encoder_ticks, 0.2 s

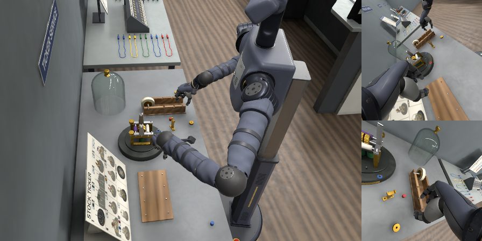R joints -20 40 -28 129 -12 -76 70, 334 -248 140, 0 0 -100, 93 -37 0, 24, tips 15 19 125, 15 74 125, 6 43 74, -10 40 66, -22 39 59. L joints 52 71 -77 118 91 -44 -41, 394 214 242, 0 0 -100, -23 97 0, 15, tips 15 -25 124, 15 -68 126, 6 -43 74, -10 -40 66, -21 -39 60. Torso joints 920. Base. Camera 346 1100 1311, -1 -72 -70, -99 -7 8
1825,2506,1728,3519,1909,1189,2843,24,15,19,125,15,74,125,6,43,74,-10,40,66,-22,39,59,2636,2853,1168,3388,3088,1548,1583,15,15,-25,124,15,-68,126,6,-43,74,-10,-40,66,-21,-39,60,920,0,0,2048

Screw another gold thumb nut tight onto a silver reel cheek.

1781,2432,1693,3472,1787,1172,2937,21,15,21,124,15,68,124,7,44,74,-10,40,65,-21,39,60,2635,2853,1168,3388,3088,1549,1583,15,15,-26,124,15,-68,126,6,-44,74,-10,-40,66,-22,-39,59,920,0,0,2048
